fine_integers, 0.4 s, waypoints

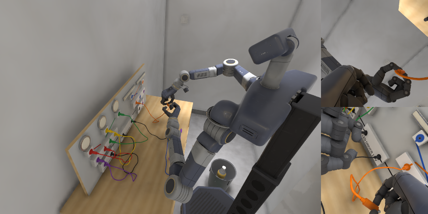R 581 11 161, 6 -3 -100, 40 92 0, 0, tips 18 35 106, 19 57 107, 7 45 63, -10 42 56, -22 41 51. L 512 77 228, 98 -11 19, 12 99 0, 11, tips 17 -28 106, 17 -66 108, 6 -43 74, -10 -40 66, -22 -39 60. Base. Camera -124 721 878, 59 -54 -59, -66 -75 2
58121,1083,16150,6205,30107,-278,31,1772,3544,10568,1889,5682,10747,667,4469,6283,-1036,4213,5628,-2184,4135,5077,51196,7741,22776,821,13785,-954,1131,1715,-2817,10620,1741,-6565,10755,633,-4330,7391,-996,-4018,6580,-2170,-3891,5956,0,0,0

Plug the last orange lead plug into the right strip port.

58566,5619,18797,2245,30830,-9,60,1877,4486,10116,2059,4700,10194,667,4471,6274,-1057,4234,5606,-2147,4134,5069,55140,6314,21700,815,13785,-964,1147,1703,-2797,10629,1698,-6572,10755,630,-4332,7403,-1000,-4023,6521,-2129,-3890,5884,44,28,7
